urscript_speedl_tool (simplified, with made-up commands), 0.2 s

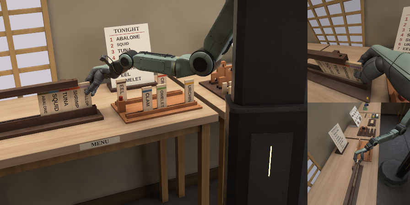R -324 633 1700, -63 75 -20, -37 -6 93, 4, tips 20 43 148, 28 66 150, 5 65 150, -16 61 145. Camera 757, -2 38 92, 100 4 0

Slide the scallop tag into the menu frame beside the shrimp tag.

speedl(in_tool([0.066, -0.001, 0.053, 0.00, 0.00, 0.00]), a=5)
rq_move(255)
set_thumb([0.000, 0.000, 0.000])
set_index([0.000, 0.000, 0.000])
set_middle([0.000, 0.000, 0.000])
set_ring([0.000, 0.000, 0.000])
